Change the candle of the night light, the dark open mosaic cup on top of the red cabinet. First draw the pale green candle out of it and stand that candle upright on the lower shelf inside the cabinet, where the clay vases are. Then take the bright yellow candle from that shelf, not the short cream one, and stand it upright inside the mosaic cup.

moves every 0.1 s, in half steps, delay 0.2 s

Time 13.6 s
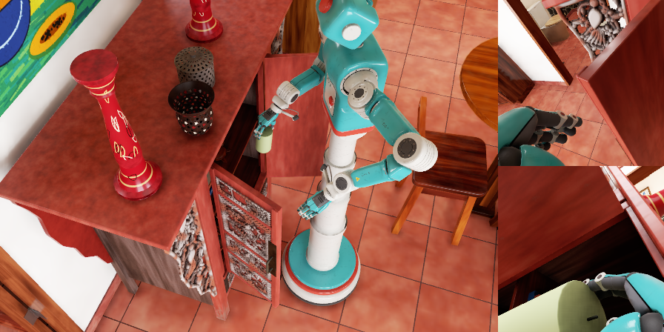C554 R501827522481598491423480439050t509501582i516561583m504561583r493528537l486528533e558799575 L533810439487592537583489555063t510508581i514431582m503430583r492430580l481431568e591741430

R502536502e498540500 L502538504e498540500
R502536504e498540500 L502538504e498540500
R502538504t506545484e500542500 L502540502e498540500
R502538502e500542498 L502540502e498540500
R502536502e498542498 L502538502e500540500
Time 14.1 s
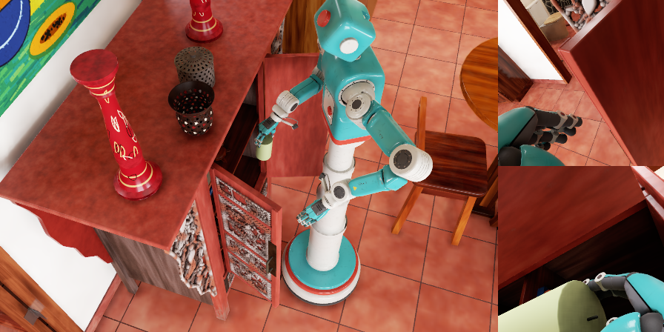C554 R501838522481598491423480439050t509501582i516561583m504561583r493528537l486528533e558810575 L532820439487592537583489555063t510508581i514431582m503430583r492430580l481431568e591752431

R502540502e498542500 L502540504e500542500
R502540502e498542500 L502540504e498542500
R502538502e498542500 L502540502e498540500
R502540504e500542500 L504542502e498542500
R502540504t502546484m499478495e500542500 L502542502e500542500
